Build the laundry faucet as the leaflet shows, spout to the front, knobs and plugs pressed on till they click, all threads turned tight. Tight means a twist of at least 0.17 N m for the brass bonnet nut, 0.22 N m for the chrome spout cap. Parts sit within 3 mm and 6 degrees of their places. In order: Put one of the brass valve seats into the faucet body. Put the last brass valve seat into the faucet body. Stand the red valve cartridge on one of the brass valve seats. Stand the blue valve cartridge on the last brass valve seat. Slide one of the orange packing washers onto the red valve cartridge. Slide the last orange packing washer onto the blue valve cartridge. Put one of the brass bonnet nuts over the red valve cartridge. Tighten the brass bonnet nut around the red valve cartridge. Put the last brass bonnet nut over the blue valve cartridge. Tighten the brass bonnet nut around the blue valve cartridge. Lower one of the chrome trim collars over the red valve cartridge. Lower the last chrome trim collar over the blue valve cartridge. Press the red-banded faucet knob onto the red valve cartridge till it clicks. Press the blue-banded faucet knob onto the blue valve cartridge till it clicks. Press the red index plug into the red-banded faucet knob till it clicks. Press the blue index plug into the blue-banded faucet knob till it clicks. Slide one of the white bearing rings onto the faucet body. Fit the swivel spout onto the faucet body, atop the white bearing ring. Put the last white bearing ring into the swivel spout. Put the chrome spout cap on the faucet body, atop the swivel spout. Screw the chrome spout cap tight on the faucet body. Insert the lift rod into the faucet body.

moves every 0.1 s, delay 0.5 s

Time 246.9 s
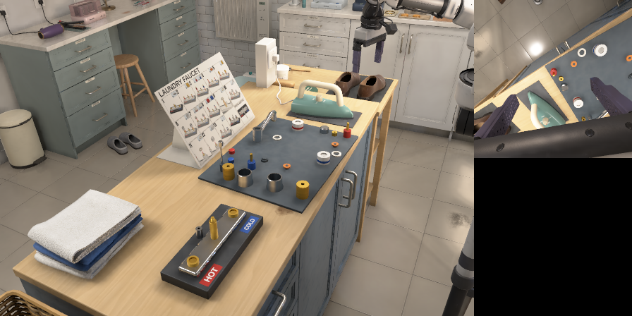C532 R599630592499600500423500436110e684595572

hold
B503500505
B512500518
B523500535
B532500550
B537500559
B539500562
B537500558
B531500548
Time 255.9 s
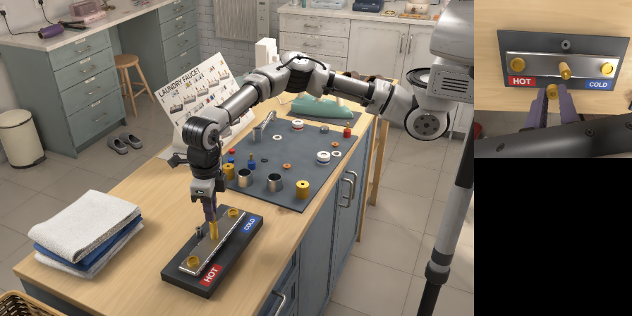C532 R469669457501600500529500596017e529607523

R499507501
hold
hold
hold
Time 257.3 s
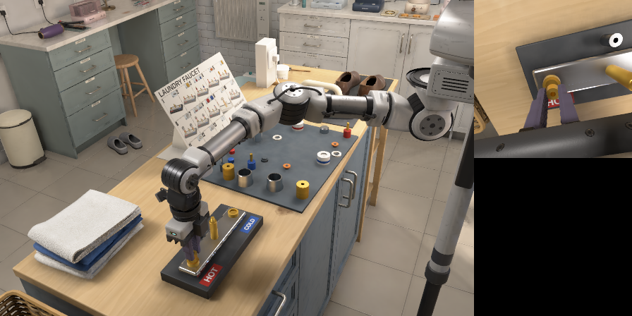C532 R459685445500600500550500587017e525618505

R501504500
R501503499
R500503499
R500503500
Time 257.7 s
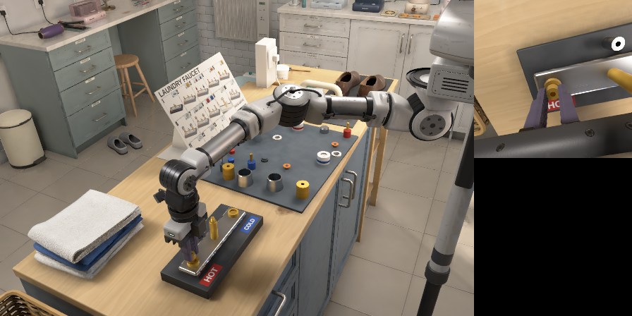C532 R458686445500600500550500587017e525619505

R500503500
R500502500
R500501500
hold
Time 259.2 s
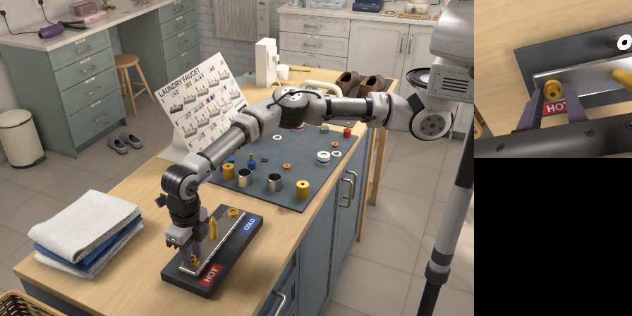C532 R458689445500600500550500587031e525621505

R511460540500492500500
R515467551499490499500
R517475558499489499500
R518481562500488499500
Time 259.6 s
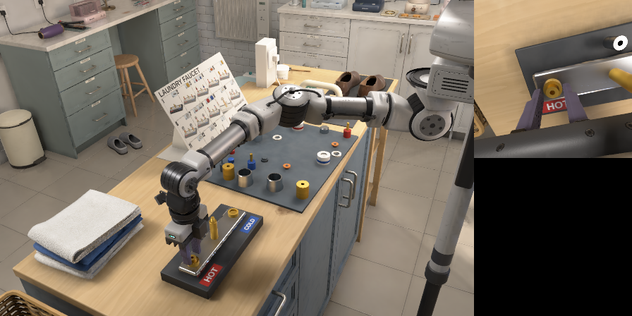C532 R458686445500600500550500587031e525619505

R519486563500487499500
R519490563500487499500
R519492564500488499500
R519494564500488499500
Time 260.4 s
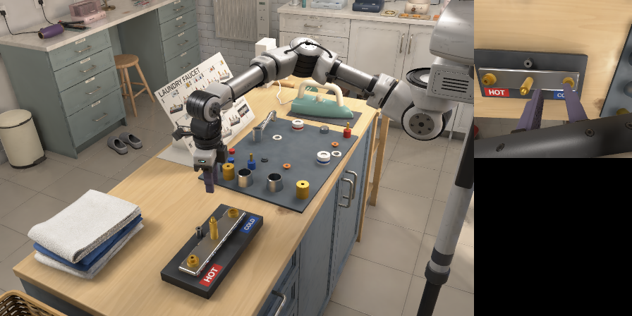C532 R473663487499600500522500598031e540602547

R518501563500488499500
R518502563500488500500
R519503564500487500500
R519503564500487500500
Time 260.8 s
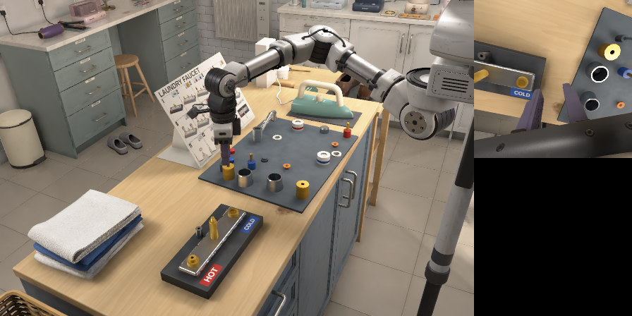C532 R483661515499600500503500600031e557601566

R519505563500488499500
R518506563500488499500
R518506563500488500500
R519507563501487500500
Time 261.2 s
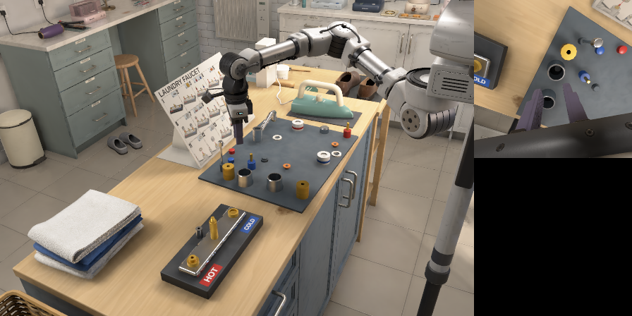C532 R492662542499600500484500599031e574603580

R519508563501487500500
R518509562500488500500
R518509563500488500500
R518511563500487500500
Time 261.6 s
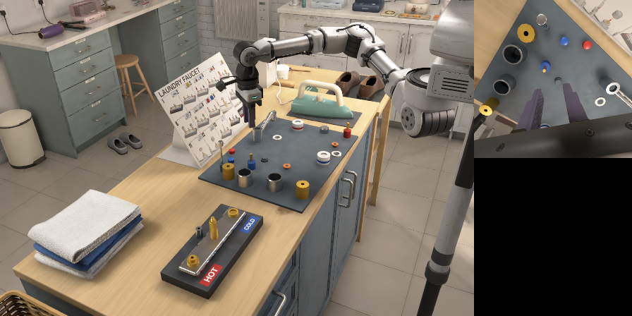C532 R502664570500600499466501594031e590607587

R518512562500487500500
R518514561501488500500
R518517561501488500500
R517520560501488500500
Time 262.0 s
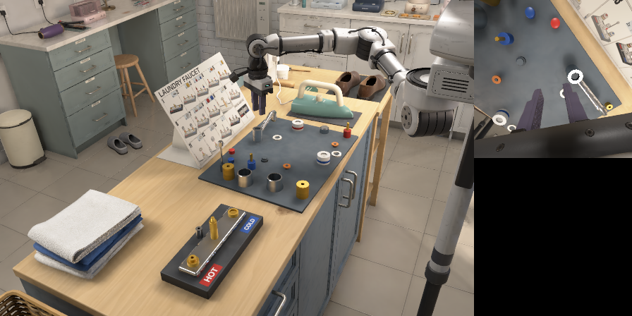C532 R511667597500600500449500586031e601612591

R514529548500490500500
R508541529501494500500
R502544513501497500500
R499535503
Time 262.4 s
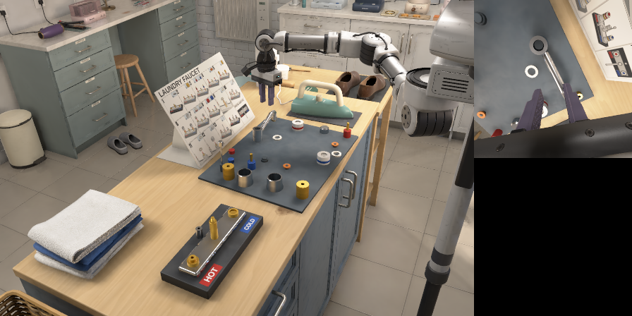C532 R520672624500600499433500575031e604617593

R499522500
R499512499
R500506499
hold
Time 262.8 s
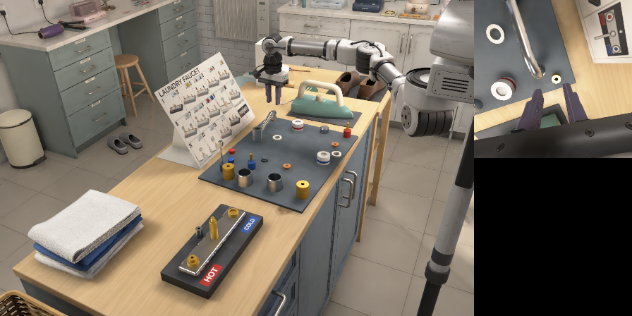C532 R528685644500600499424500565031e601625593

hold
R499500500
hold
R500502501
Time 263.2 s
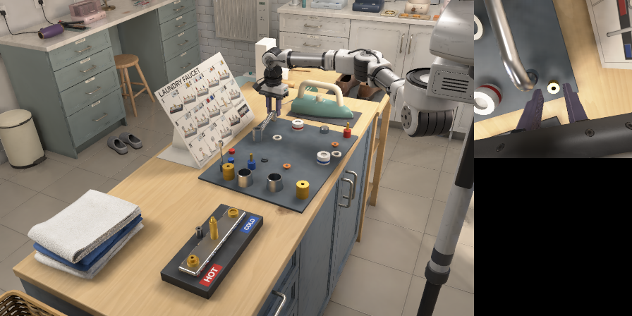C532 R528696645500600500423500564031e601631593

R500506502
R500509501
R500509500
R500507500
hold
R500501500
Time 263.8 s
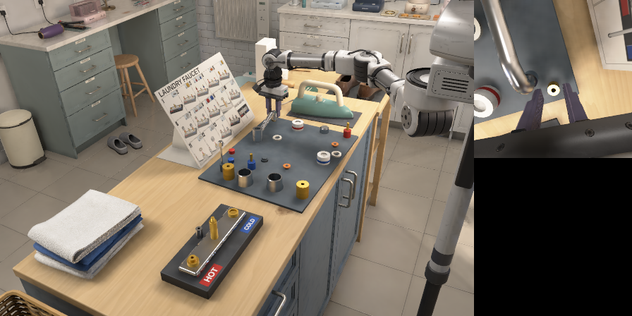C532 R528697645500600500423500564031e601631593

hold
hold
R500500500500500500469
hold
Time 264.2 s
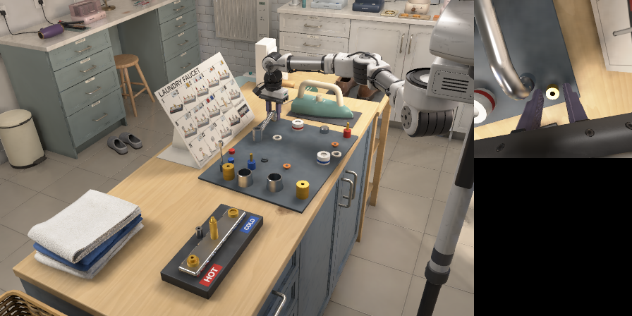C532 R528700646500600500423500564031e600633593

hold
hold
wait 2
R500494500
R500483500
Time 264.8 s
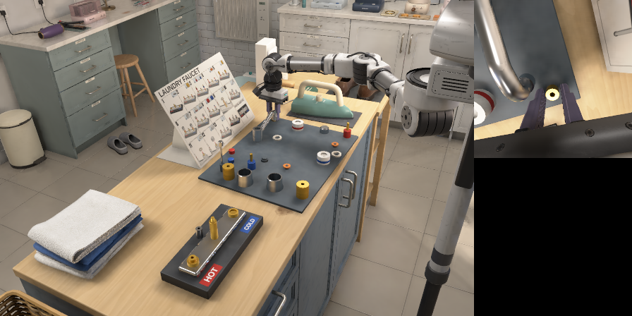C532 R528701646500600500423500564018e600633593

R501468500
R500453500
R498450490500503500500
R493457471500507500500
R489469455500511500500
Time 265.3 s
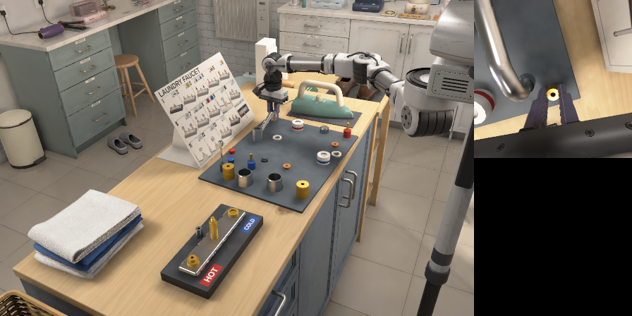C532 R528700646500600500423500564017e600633593

R487480444500514500500
R486488440499516500500
R486492438499516500500e502493499
R486494438499516500500e496495499
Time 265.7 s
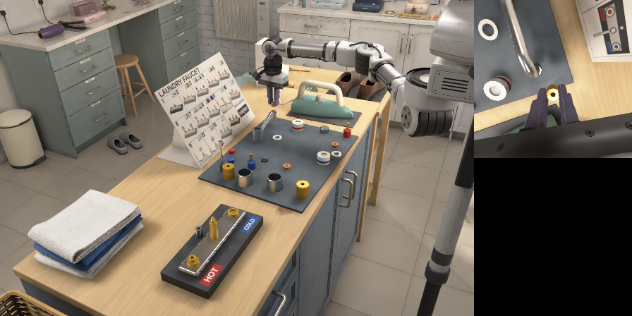C532 R527682644500600500424500565017e602624593

R485495437499516500500
R485497437500516500500
R486498437500516500500
R486498438499516500500
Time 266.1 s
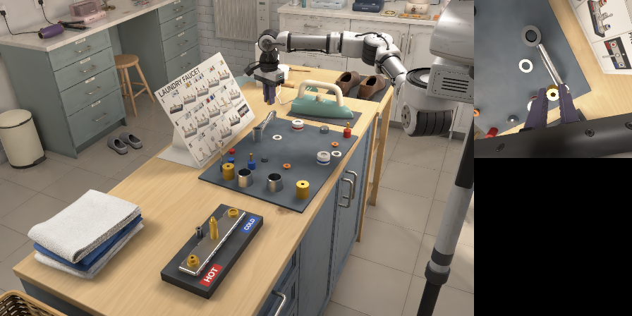C532 R521672622500600501438499579017e606616593

R485498438499516500500
R485500438500515500500
R486501438500515500500
R486502438500516500500
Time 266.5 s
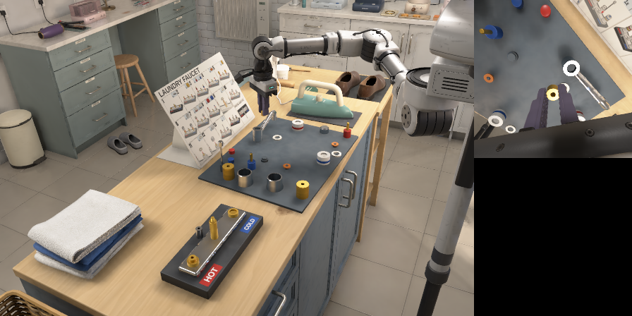C532 R513670595500600501459499591017e603613592

R486502438500516500500
R486503438500516500500
R486505438499516500500
R485506439499516500500
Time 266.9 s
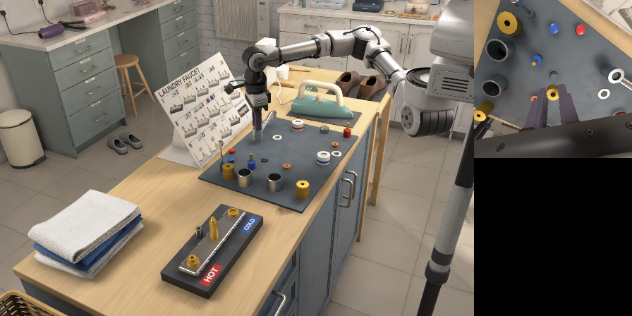C532 R506669568500600501482499598017e593609589

R486507439500516500500
R486509439500516501500
R486512439500515501500
R487515443500514500500
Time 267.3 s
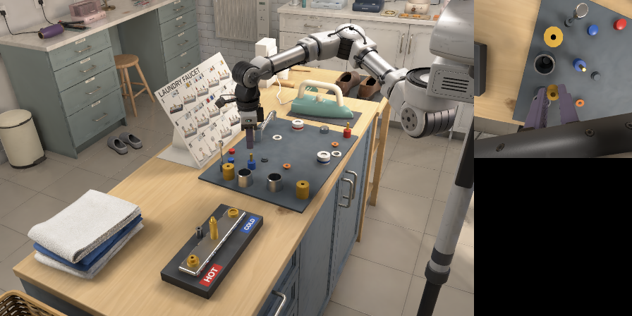C532 R498670541500600501505499600017e577606582

R488519449500513500500
R491519461500510501500
R495518476500506501500
R497514489499503500500
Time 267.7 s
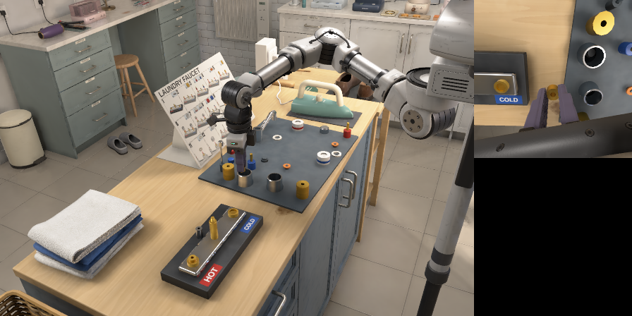C532 R491674514500600500529500596017e560605571

R499509496
R499505499
hold
hold
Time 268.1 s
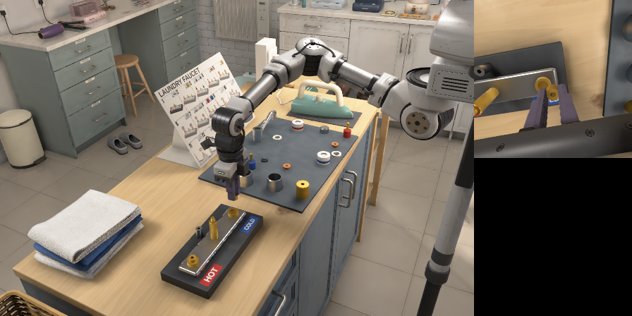C532 R485681493500600500547499588017e545608557

R500500500
hold
hold
R500501500
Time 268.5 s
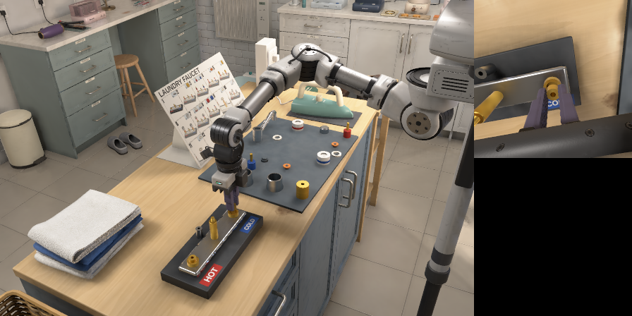C532 R484686489500600500549500587017e543610555

R499502501
R499503501
R500504500
R501504499
R501503499
R501503499
R500503500
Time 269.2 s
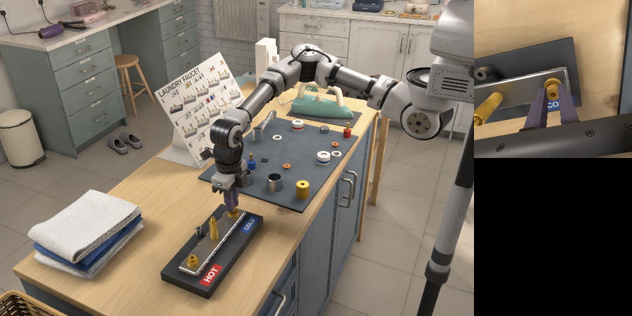C532 R483687490500600500549500587017e543611555

R500502500
R500502500
R500502500
hold
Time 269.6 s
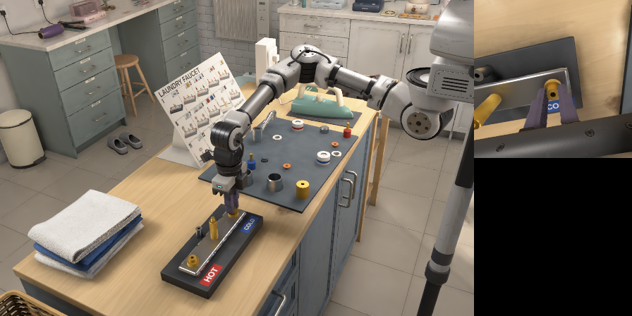C532 R484688489500600500549500587017e542611555

hold
R500501500500501500522
hold
hold
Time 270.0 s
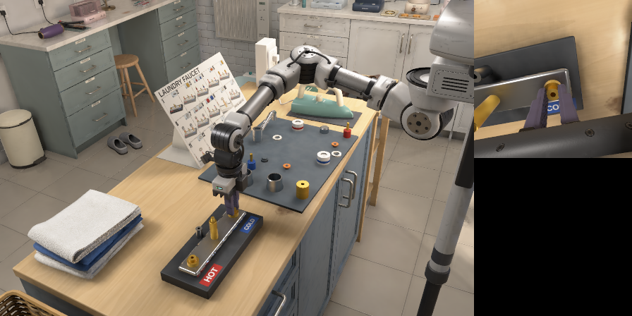C532 R484689489500600500549500587017e542612555

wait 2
R500500500
R501495502500499500500
R504486505500498500500
R512479515500495500500
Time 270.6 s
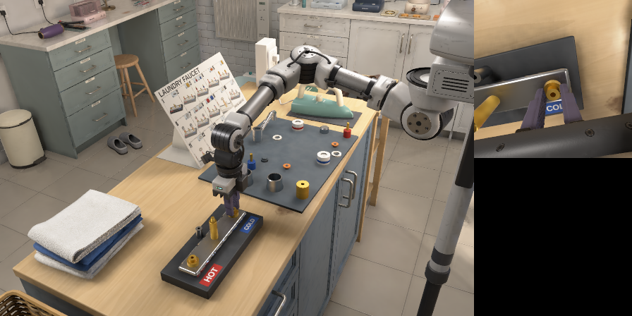C532 R484690489500600500550500587030e542612555

R525479529500491500500
R535482541500487500500
R540487547500485500500
R541490548500485500500e550497542
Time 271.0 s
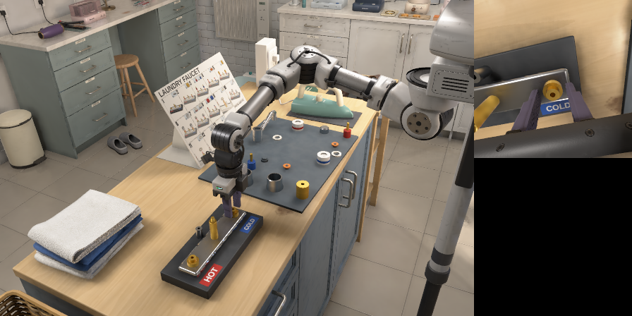C532 R484689490500600500549500587039e542612555

R542493549500485499500e554499539
R542495549500484499500
R542495549500484499500
R543496549500484499500
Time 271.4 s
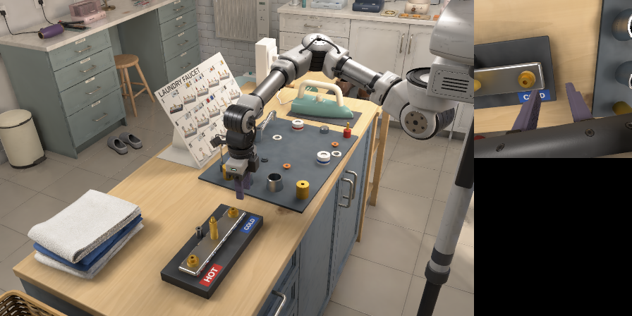C532 R494680501500600500538500593039e554606566

R543498550500484499500
R542499550500484500500
R542499549500485500500
R542500549500485499500
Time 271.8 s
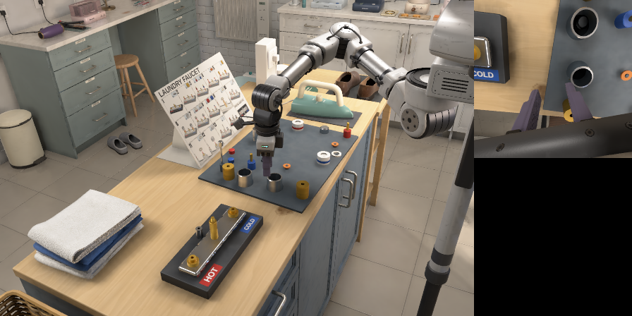C532 R513677521499600500516500599039e578604582

R542501549500485499500e568515499
R541501549500484500500
R541502549500484500500
R542504549500484499500
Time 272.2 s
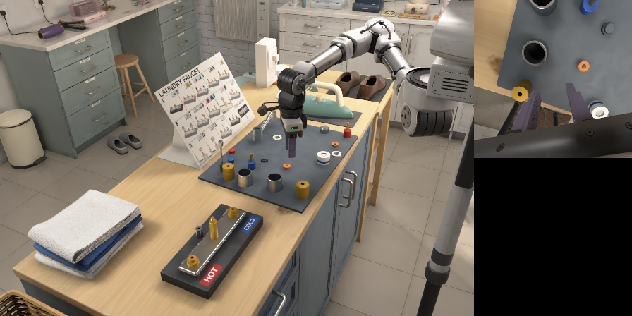C532 R533676542499600500491500600039e608605590

R541505549501485499500
R541506549501485500500
R541507549500484500500
R540509547500485499500
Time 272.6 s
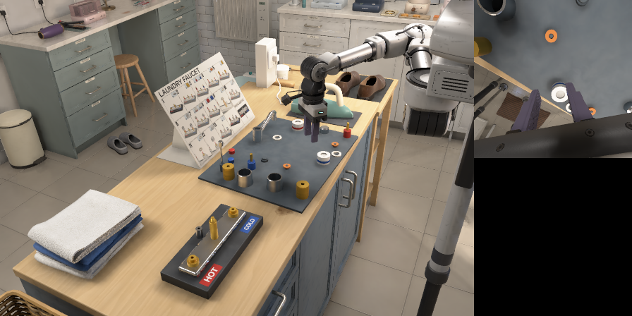C532 R552676562499600500469500595039e638611589

R536512543500486499500
R528514534501489500500
R519513522501493500500
R511511512501496499500
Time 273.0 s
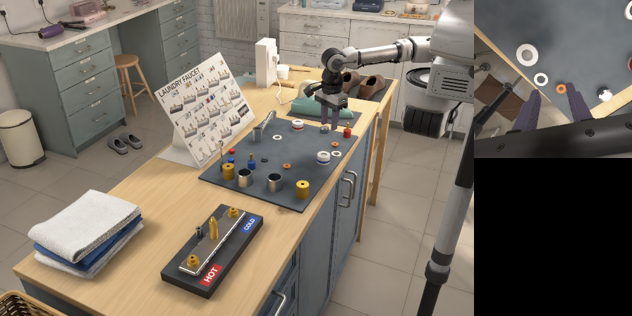C532 R571678583499600500448500585039e661617580

R504508506500498500500
R500505502500499500500
hold
R500500500
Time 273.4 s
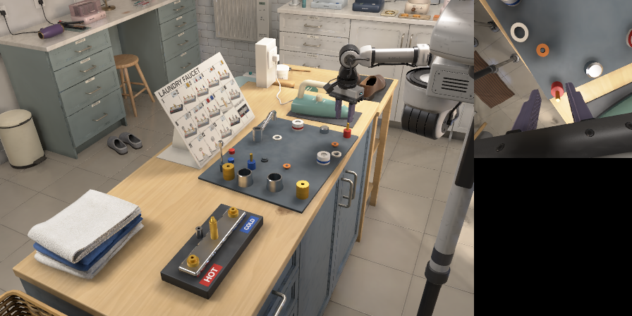C532 R588683601499600500432500573039e673622572

hold
hold
R501501501500495500500
R503503503500490500500
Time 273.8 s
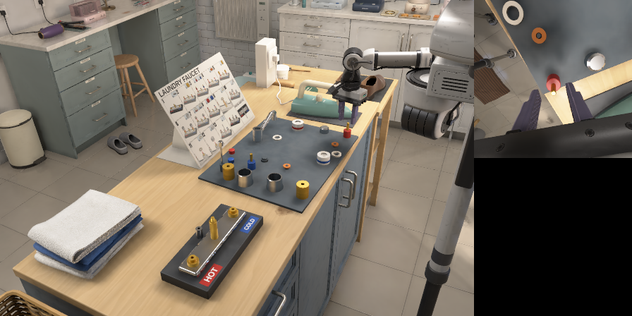C532 R591686604500600500429500570039e674624571

R504509503500489500500
R503514503500490500500
R502521502500493500500e501514500
R501526501
R500524500
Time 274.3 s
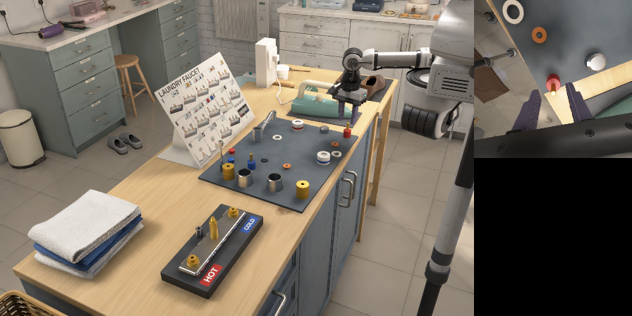C532 R591687604500600500427500568039e674624571

R500519499
R500511499
hold
hold
